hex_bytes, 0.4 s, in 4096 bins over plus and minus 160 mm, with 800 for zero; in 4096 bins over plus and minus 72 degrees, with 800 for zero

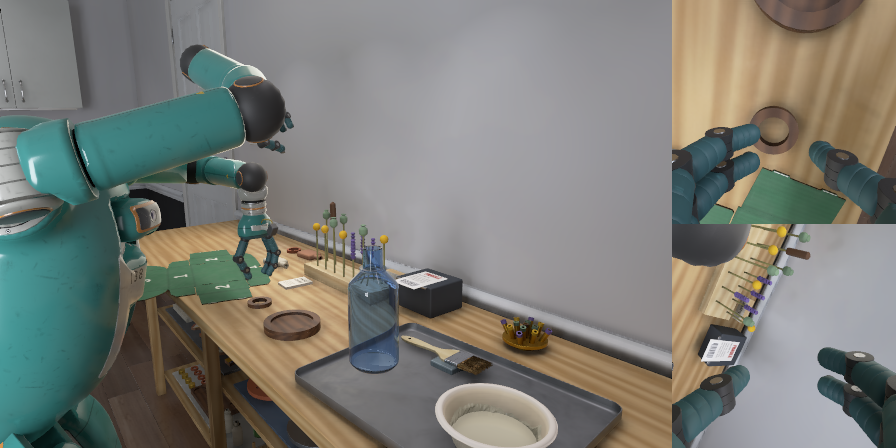R -123 20 1080, 60 61 52, 13 -71 69, 50, tips 0 -34 146, 12 33 147, -12 33 147. L -204 349 1118, 0 100 1, -75 0 -67, 35, tips 0 27 146, 12 -25 147, -12 -25 147. Base. Camera 447, -1 21 98, 100 3 0

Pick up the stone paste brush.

8008008008008008009AD800800800800800800800800800800800800800800800B7F800800800800800800800800800A4C4997EA
